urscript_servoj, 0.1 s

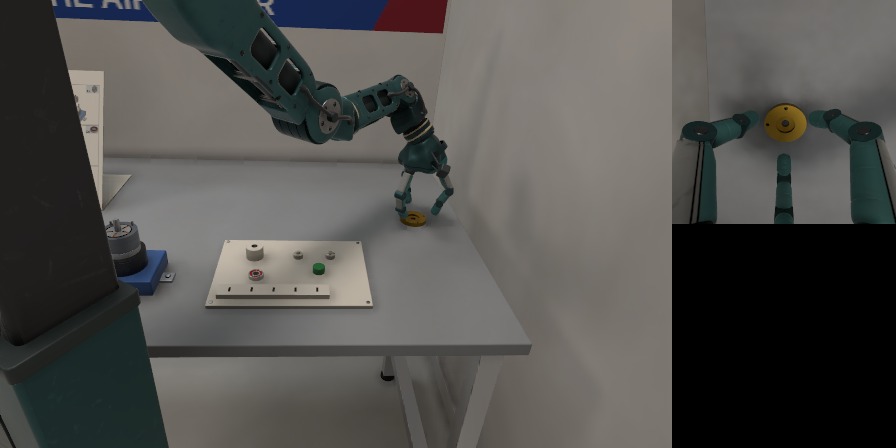R joints 8 41 52 -37 -77 -110, 607 -136 37, 0 0 -100, -27 96 0, 66, tips 0 -41 152, 36 21 152, -35 20 152. Torso joints 712. Base. Camera -259 -414 485, 76 42 -49, 50 -86 4
servoj([0.1314, 0.7099, 0.9081, -0.6511, -1.3487, -1.9184])
rq_move(142)
set_thumb([0.000, -0.041, 0.152])
set_index([0.036, 0.021, 0.152])
set_middle([-0.035, 0.020, 0.152])
set_torso([0.712])
set_base([0.000, 0.000, 0.0000])

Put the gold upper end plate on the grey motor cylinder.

servoj([0.1308, 0.7086, 0.8934, -0.6543, -1.3391, -1.9045])
set_index([0.035, 0.020, 0.152])
set_base([0.000, 0.000, 0.0005])
